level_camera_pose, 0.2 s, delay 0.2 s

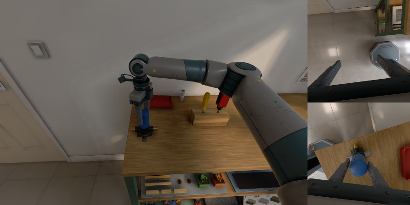R -49 414 451, 0 100 0, 38 0 93, 63. L -503 233 149, 0 100 0, 99 0 10, 128. Base. Head -6 36. Camera 520, 0 58 81, 100 0 0
R488604363500600500538500593063 L374558287500600500599500510128 B500500500 E500500

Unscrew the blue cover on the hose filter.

R488604363501600500586499551063 E501500
